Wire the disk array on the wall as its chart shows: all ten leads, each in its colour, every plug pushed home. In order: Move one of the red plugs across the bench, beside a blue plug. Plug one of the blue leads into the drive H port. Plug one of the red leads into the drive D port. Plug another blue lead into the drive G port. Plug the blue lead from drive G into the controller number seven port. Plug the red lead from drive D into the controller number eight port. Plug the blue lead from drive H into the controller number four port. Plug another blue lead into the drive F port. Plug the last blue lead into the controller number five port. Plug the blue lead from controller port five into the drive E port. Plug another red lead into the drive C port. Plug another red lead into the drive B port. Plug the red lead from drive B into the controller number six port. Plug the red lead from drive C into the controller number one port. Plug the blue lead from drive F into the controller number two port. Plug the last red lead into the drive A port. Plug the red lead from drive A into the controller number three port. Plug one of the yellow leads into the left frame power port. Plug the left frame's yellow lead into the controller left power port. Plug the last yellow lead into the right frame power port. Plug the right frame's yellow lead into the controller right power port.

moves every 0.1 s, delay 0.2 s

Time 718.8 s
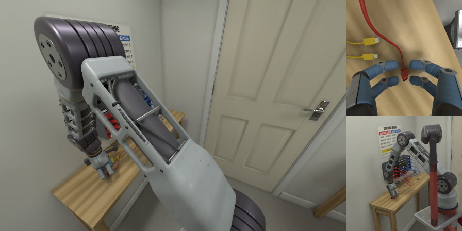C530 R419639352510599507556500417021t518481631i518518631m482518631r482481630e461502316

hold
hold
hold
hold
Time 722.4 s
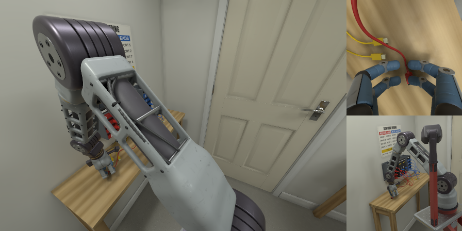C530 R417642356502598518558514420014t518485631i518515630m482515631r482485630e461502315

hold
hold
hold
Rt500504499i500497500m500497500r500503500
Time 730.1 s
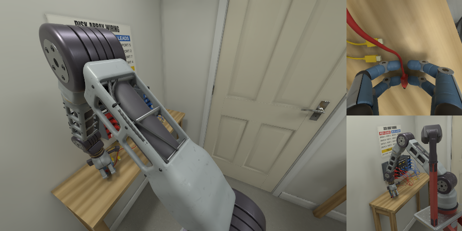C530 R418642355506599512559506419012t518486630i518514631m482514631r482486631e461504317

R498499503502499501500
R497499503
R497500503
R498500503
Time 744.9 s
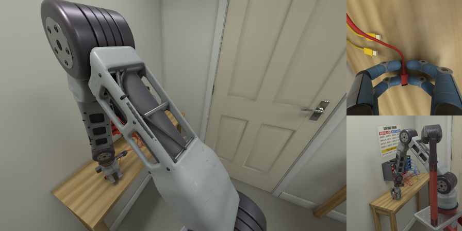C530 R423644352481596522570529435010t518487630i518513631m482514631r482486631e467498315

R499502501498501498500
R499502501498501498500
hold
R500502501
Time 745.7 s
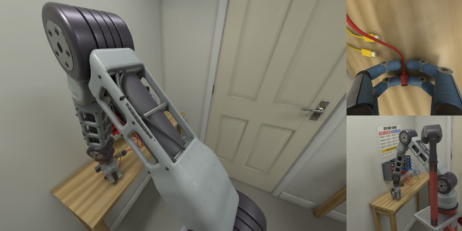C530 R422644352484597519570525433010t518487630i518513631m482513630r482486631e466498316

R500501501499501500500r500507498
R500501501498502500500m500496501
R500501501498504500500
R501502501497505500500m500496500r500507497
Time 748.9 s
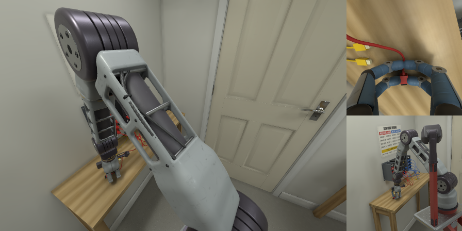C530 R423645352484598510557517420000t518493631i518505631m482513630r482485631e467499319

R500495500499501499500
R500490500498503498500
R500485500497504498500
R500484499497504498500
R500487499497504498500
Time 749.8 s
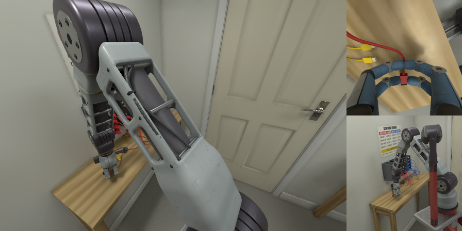C530 R423637352488599506552511415000t518493631i518506631m482513630r482485631e471495316

hold
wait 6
R501494499499501500500
R501486497498502500500
R503473495497504499500
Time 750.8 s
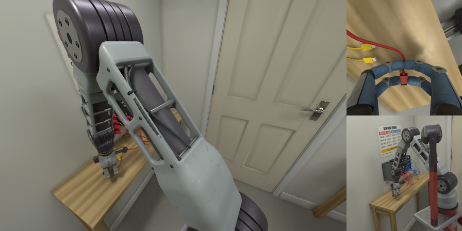C530 R423637351489599505552510415000t518493631i518506631m482513630r482485631e471495316

R504462492496506498500
R505451490496509498500
R507445490495510499500
R510443493495512499500
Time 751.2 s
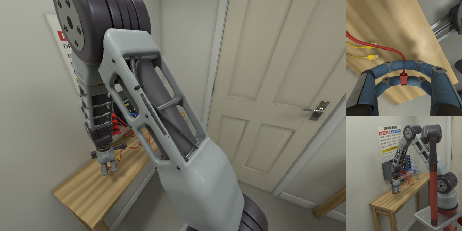C530 R425625349490600502546506411000t518493631i518506631m482513630r482485631e479487310

R512443497496514499500
R515444501498517500500
R517444505499518501500
R518447509499519500500
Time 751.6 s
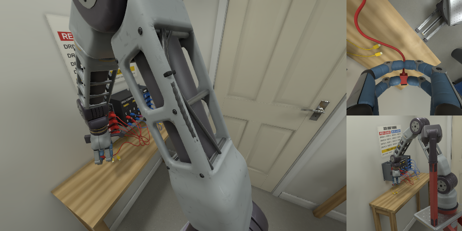C530 R429601346491600498529501404000t518493631i518506631m482513630r482485631e494478300

R519450513499519500500
R521457520499519500500
R523464527500519500500r500529479
R524473536500518500500
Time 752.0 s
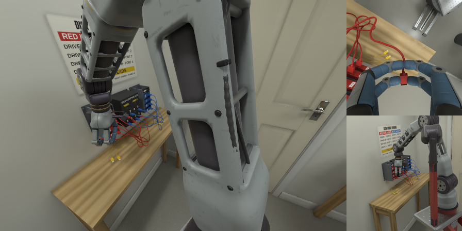C530 R437580350489599500502500400000t518493631i518506631m482513630r482485631e506473293

R526478542500518500500
R526485548500516499500
R524490549500514499500
R522498552500511500500
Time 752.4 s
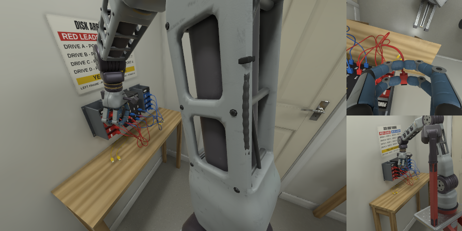C530 R447568366489599502476499403000t518493631i518506631m482513630r482485631e509473296

R521504553500509500500
R519509555500506500500
R517512555500505500500
R512516554499504500500
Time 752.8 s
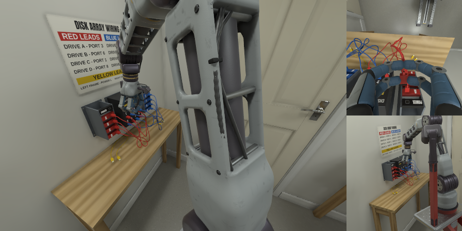C530 R457568387490599503461499408000t518493631i518506631m482513630r482485631e507477309

R506521551499503500500
R497528547499502500500
R489534542499501500500
R482538534498500500500
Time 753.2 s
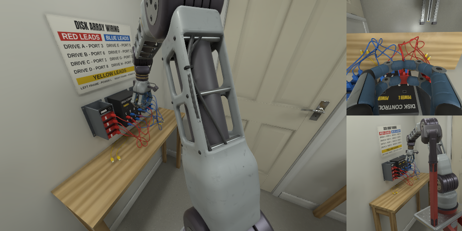C530 R461575409490599501457497410000t518493631i518506631m482513630r482485631e503487327

R480537525
R481532516499500500500
R484524510
R489515506
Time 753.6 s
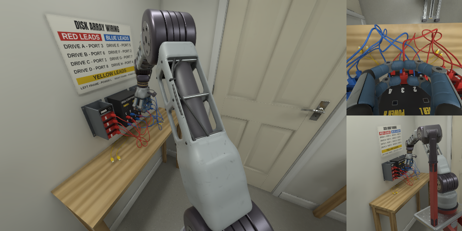C530 R454590422490599498456494410000t518493631i518506631m482513630r482485631e496499341

R494508503
hold
R499501500
R500500500500500501500
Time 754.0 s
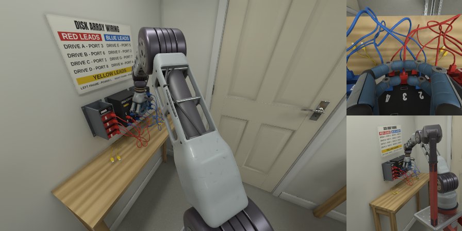C530 R450596424490599498456494410000t518493631i518506631m482513630r482485631e494503344

hold
hold
hold
R498500500
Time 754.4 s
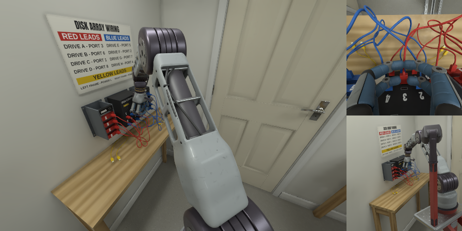C530 R450596424489599498456494410000t518493631i518506631m482513630r482485631e494502344

R496500501
R495500502
R495499503
R495500503
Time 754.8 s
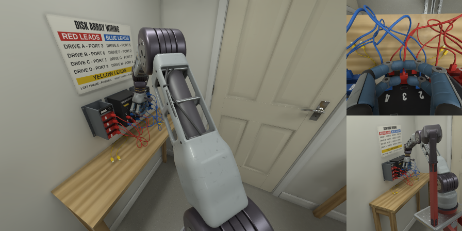C530 R449596424489599498456493410000t518493631i518506631m482513630r482485631e493503344

R495501502
R496501502
R496501502
R496501502
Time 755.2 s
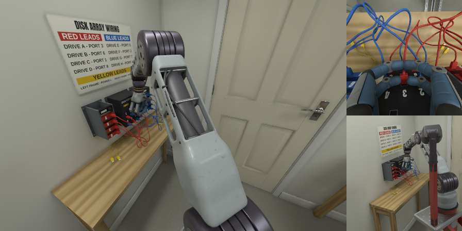C530 R448596425489599498456494410000t518493631i518506631m482513630r482485631e492504345

R495501502
R494501503
R493501503
R492501504m500473481
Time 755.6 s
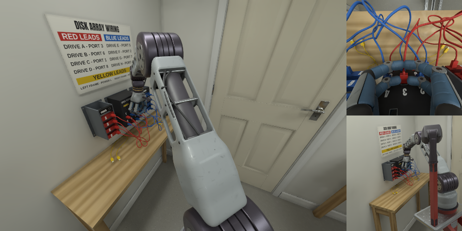C530 R447596426489599498456494410000t518493631i518506631m482513630r482485631e492505346

R491501504
hold
R495502502
R497502501
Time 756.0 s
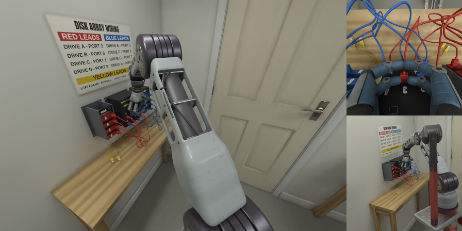C530 R445596427489599498456494410000t518493631i518506631m482513630r482486631e491506346

hold
R497502501
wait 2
R500500500500500500500
hold
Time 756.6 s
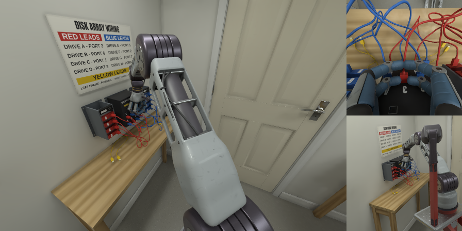C530 R446596427489599499456494410000t518493631i518506631m482513630r482485631e491506346

Rm500473480
Rt500518485
R500500500
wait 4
Rt500514488i500479482m500478484r500524483
Rt500503495i500494493m500490493r500512492
Rt500492499i500508499m500501499r500501498
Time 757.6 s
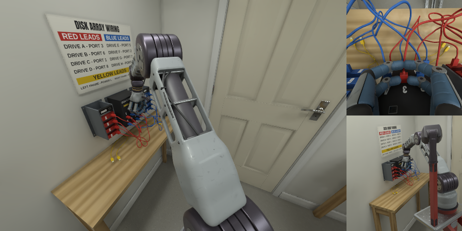C530 R446596427489599499456494410000t518493631i518506631m482513630r482485631e491505346

Rt500490500i500511500m500504500r500498499
Rt500490501i500512501
Rt500496501i500506501m500503501r500497500
Rr500499500
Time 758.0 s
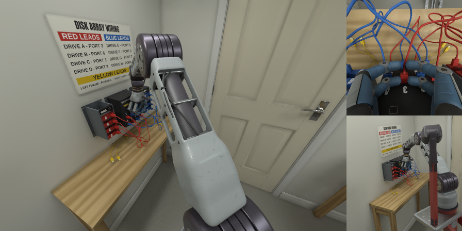C530 R446596427489599499456494410015t518484630i518515630m482516630r482484630e491505346

Rt500501500
hold
R499500500i500499500
R500497500
R501494499
R503490499
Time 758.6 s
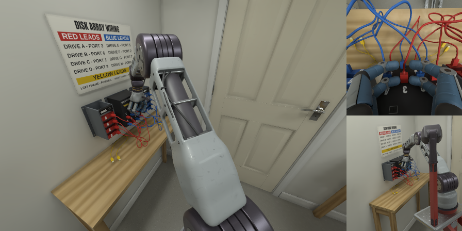C530 R446595426489599498456494410017t518483630i518517630m482517631r482483630e491505346

R503489498
R504490498
R504494498
R503497499
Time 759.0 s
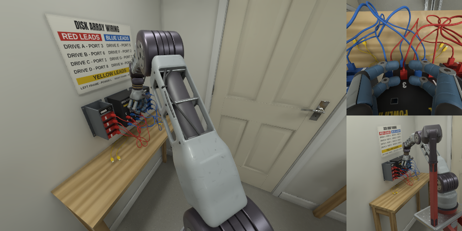C530 R447591426489599499456494410017t518483630i518516630m482517631r482483630e493503344

hold
hold
hold
R501494499500501499500t500499500i500502500m500501500r500499500
R503486496501503499500
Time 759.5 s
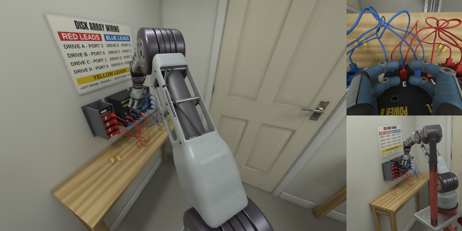C530 R448590426489599499456494410017t518483630i518516630m482517631r482483630e493503344

R507475490503509499500
R510467482504516499500
R511462471504525498500
R510463461502533498500
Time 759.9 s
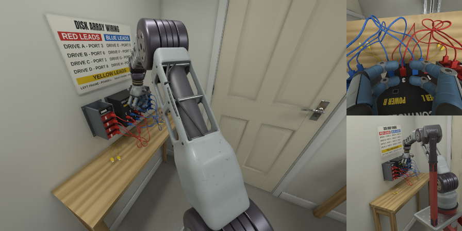C530 R450581422490599503445497416020t518482631i518518630m482518631r482483630e496496337

R508466454501540499500
R506471450500544499500
R500479448499546499500
R493488448498547500500
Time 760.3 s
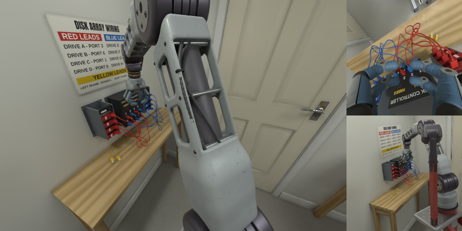C530 R454567404496599510410501456020t518482631i518518630m482518631r482483630e501482318

R486496449497548500500
R481502449497549500500
R478506450497549501500
R478508452496549502500
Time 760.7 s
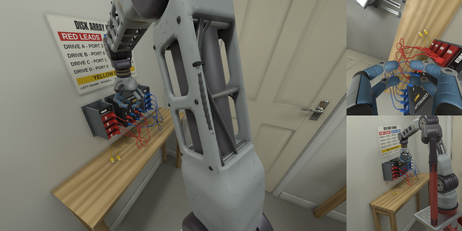C530 R449564383502600508403500523020t518482631i518518630m482518631r482483630e502477305

R479513457495547503500
R480520462495545505500
R481530468494542507500
R482538473494540510500
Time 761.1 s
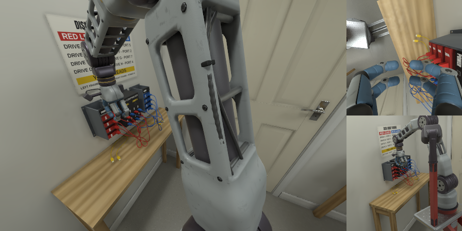C530 R440570364501600501438500578020t518482631i518518630m482518631r482483630e501475299

R483546478495537513500
R485548480496535516500
R488549486497530518500
R492546491499525519500
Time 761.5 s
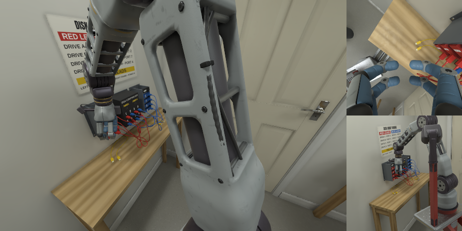C530 R432588354484599498487500599020t518482631i518518630m482518631r482482630e500476299

R496538497501518516500
R499529501502511514500
R500523503502507512500
R501520504502506510500
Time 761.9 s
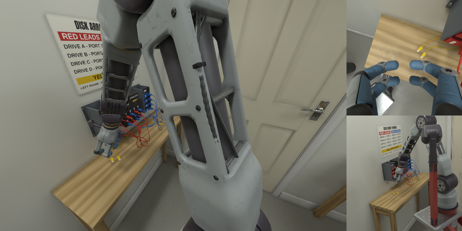C530 R429603352462592505514501599020t518482631i518518630m482518631r482482630e498477302

R500518503502505509500
R500516503502504508500
R501517503502504508500
R501517504502505508500
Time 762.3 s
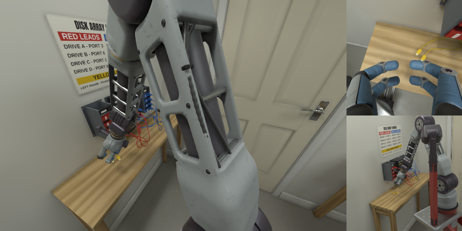C530 R429611353451586510521501598020t518482631i518518630m482518631r482482630e496479307

R500518506502506509500
R500520507503507510500
R501522509504508511500
R501526511505509512500
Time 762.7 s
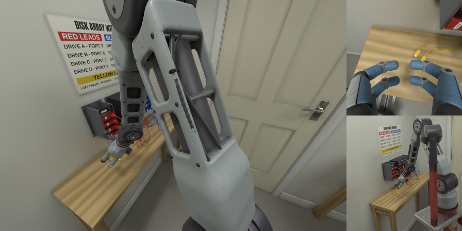C530 R428619355442579517529501596020t518482631i518518630m482518631r482482630e491483314

R502532513506511514500
R502530512506511513500
R502522509505508510500
R501512505503505506500
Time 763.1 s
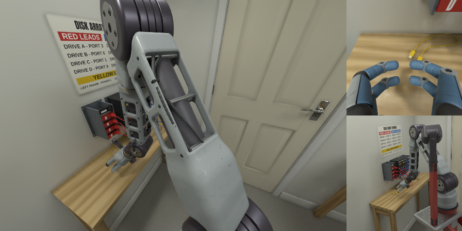C530 R429631361431565533544500590020t518482631i518518630m482518631r482482630e482495328

hold
hold
hold
hold
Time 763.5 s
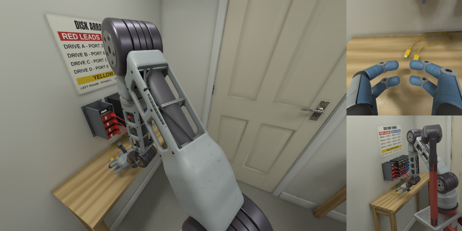C530 R429633362430562536546500589020t518482631i518518630m482518631r482482630e479500332

hold
R500500500
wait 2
R495501503t500498500i500502500m500502500r500498500
R488502507501500501500t500497500m500503500r500497500
R479504513502499502500
R472506518502499503500
R468509521502499503500
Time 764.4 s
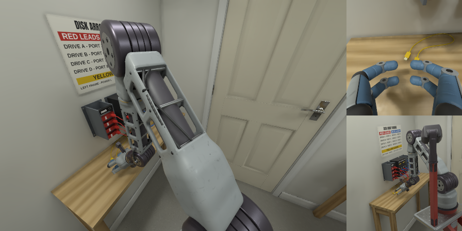C530 R425634365429560537546500589024t518480630i518520630m482520631r482480630e477502332

R469509520502500503500
R477510516501500503500
R485510511
R493508507
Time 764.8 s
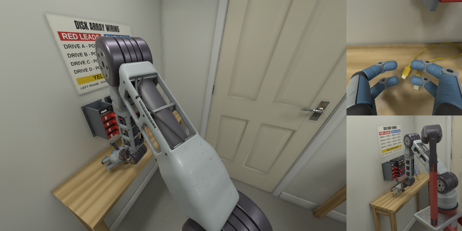C530 R413637373426557537545500589025t518480630i518520630m482521631r482480630e471509335

R497506504
R499505502500500500500
Rm500503503
Rm500505504
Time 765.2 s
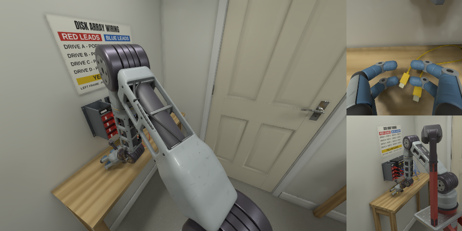C530 R411639375426556538545499589025t518480630i518520630m482517628r482480630e470511337

hold
Rm500506505
Rm500506505
Rm500507505
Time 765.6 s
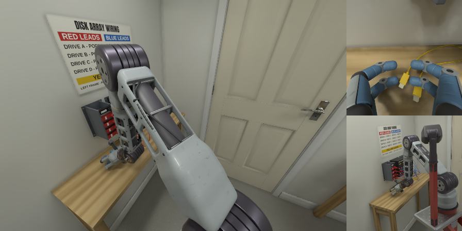C530 R410639375427556538545499589025t518479631i518520630m482518629r482480630e469511336

hold
hold
Rm500507504
hold
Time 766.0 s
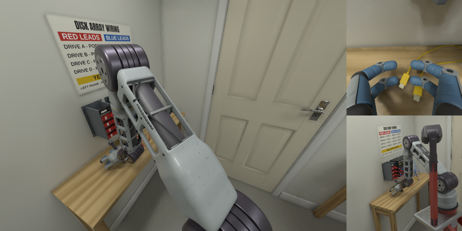C530 R410639375427556538545499589025t518479631i518520630m482519630r482480630e469511336

R500503500m500507504
R499502500m500507504
R498502501
R497502502
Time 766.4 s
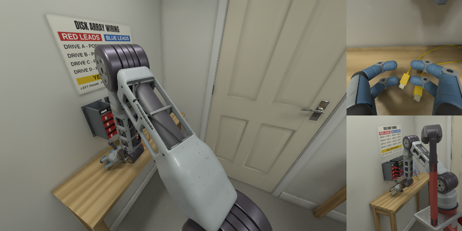C530 R410639375427556538545499589025t518479631i518520630m482521632r482480630e469511336

R497502502m500500499
R498503501m500496497
Rm500495497
Rm500496498
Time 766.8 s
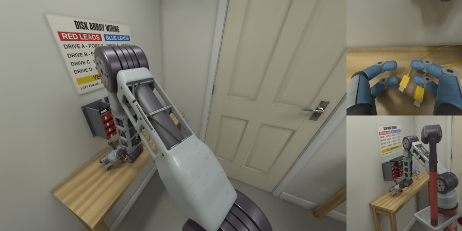C530 R409640376426556537545500589025t518479631i518520630m482524633r482480630e469512337

hold
Rm500498499
Rm500498499
hold
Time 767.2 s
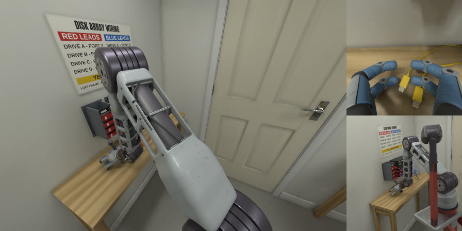C530 R409640376426556537545500589025t518479631i518520630m482521631r482480630e469512337

hold
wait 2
Rt500503500i500498500m500497500r500502500
Rt500505500i500495500m500496500r500505500
Rm500496500
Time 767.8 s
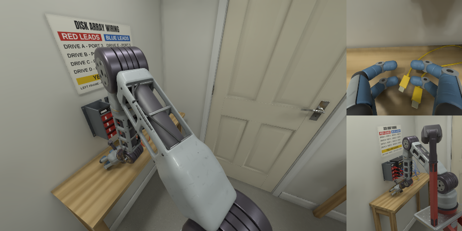C530 R409640376426556537545500589025t518480631i518520630m482520630r482480630e469512337

Rt500504500i500495500m500496500r500505500
Ri500495500m500496500r500505500
Rt500503500i500496500m500495500r500505500
Rt500503500m500501500r500499500
